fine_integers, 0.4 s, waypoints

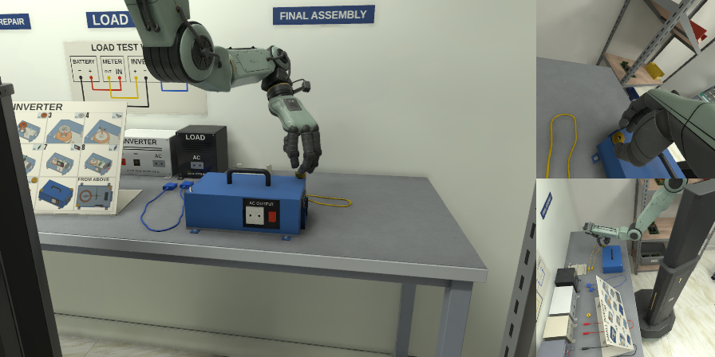R 477 267 123, 0 0 -100, 19 -98 0, 30, tips 19 31 148, 31 81 149, 8 80 150, -13 48 79. Base. Camera 170 -611 381, 24 92 -30, 97 -25 0
47707,26679,12293,-31268,-3001,4,3007,1902,3142,14809,3063,8074,14943,848,8043,14967,-1341,4811,7934,0,0,0

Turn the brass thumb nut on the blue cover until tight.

47652,26586,12943,-30113,-9217,32,3041,1905,3154,14810,3058,8067,14945,846,8103,14958,-1344,4888,7893,16,0,-3
